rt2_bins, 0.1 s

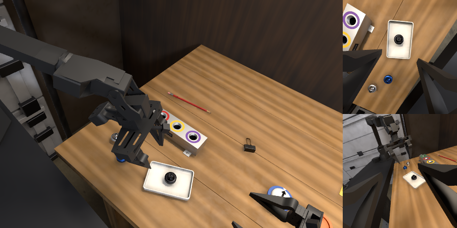R 340 -217 195, -6 99 -11, 100 6 -3, 66. L 339 14 123, 17 -29 -94, -93 -35 -6, 66. Camera 113 -192 610, 53 40 -74, 68 -73 9

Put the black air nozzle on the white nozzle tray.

0 128 128 128 128 128 128 0 127 129 128 128 128 128 2
